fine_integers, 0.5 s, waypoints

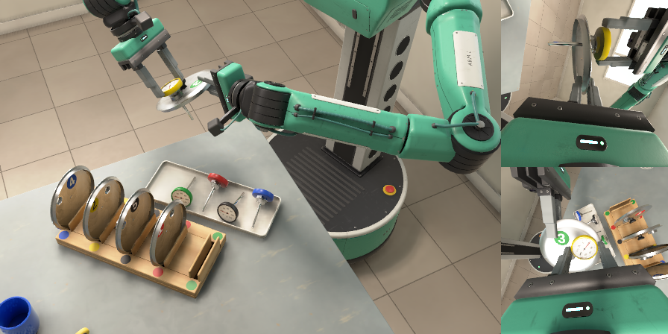R 658 -15 310, -16 56 -82, 98 18 -7, 51. L 590 26 299, -4 -94 -35, 3 -35 94, 11. Camera 1144 724 1095, -45 -45 -77, -72 70 1
65835,-1455,31048,-16753,-19764,-4559,5142,58957,2588,29917,19267,86,-582,1112

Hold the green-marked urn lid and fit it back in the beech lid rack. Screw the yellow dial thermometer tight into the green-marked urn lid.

65714,-1271,31088,-23480,-9376,-838,4933,58933,2534,29939,19252,32,-569,0
